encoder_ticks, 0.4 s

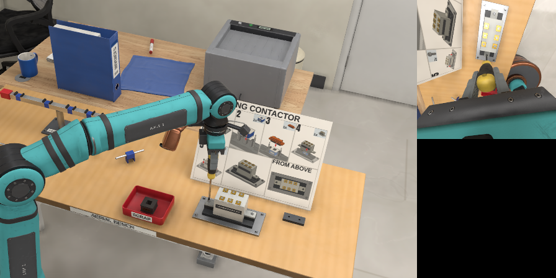R joints 37 1 88 0 91 -156, 546 -360 214, 1 0 -100, -87 -49 -1, 31. Camera -531 -771 1230, 72 29 -63, 41 -91 6
2466,2057,3050,2052,3082,274,31

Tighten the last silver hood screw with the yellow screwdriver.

2465,2056,3054,2048,3080,739,22
